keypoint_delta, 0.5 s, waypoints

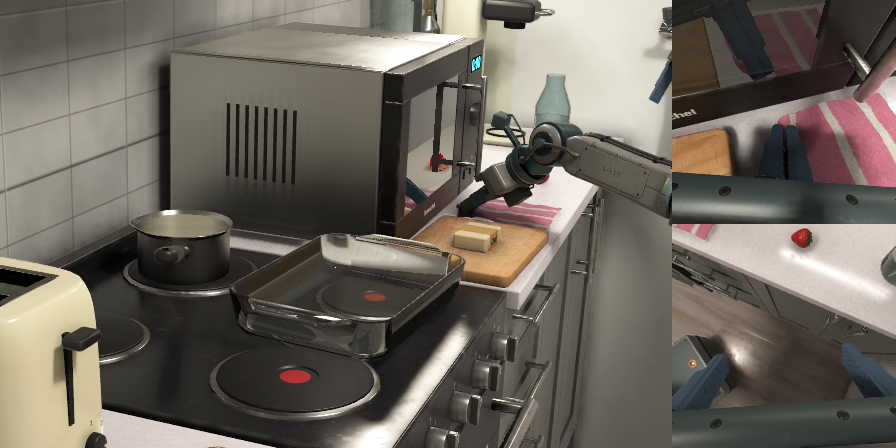R 657 367 2137, -43 90 -9, -15 3 99, 110. L 251 513 1863, -56 64 52, 67 0 74, 2. Camera 1451, 1 29 96, 100 -4 0

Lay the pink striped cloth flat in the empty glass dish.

R500500500501499499501499499 L513311477487499489486499478
